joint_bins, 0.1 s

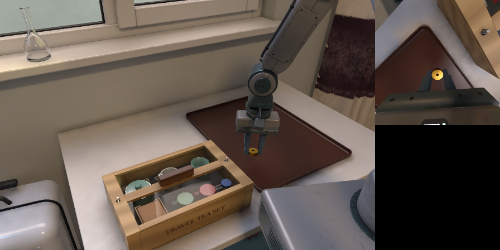R joints 3 40 29 129 -52 24 -97, 416 145 58, 0 0 -100, 23 97 0, 27. Torso joints 532. Base. Camera -236 413 594, 83 -10 -55, -12 -99 -1

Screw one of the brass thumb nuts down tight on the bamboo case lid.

129 124 141 130 129 135 112 43 128 128 128 128
